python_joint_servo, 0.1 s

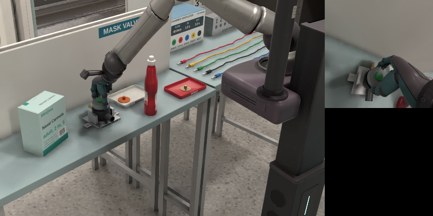R joints -56 64 -10 79 -57 28 109, 520 403 974, 1 1 -100, 99 -12 1, 56, tips 14 9 124, 24 80 126, 6 80 125, -10 41 58, -22 41 52. Torso joints 888. Base. Camera -785 1077 1784, 70 -51 -50, -58 -81 3
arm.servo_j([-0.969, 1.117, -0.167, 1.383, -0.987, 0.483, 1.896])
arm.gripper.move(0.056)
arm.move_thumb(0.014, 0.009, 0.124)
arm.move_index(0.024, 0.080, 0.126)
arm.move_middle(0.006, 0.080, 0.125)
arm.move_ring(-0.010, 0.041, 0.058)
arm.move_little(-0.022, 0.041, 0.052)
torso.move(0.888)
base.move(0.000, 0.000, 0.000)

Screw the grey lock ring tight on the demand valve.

arm.servo_j([-0.965, 1.232, -0.109, 1.093, -0.675, 0.970, 2.064])
arm.gripper.move(0.041)
arm.move_thumb(0.017, 0.033, 0.121)
arm.move_index(0.023, 0.071, 0.125)
arm.move_middle(0.006, 0.070, 0.123)
arm.move_ring(-0.010, 0.041, 0.057)
arm.move_little(-0.022, 0.042, 0.051)
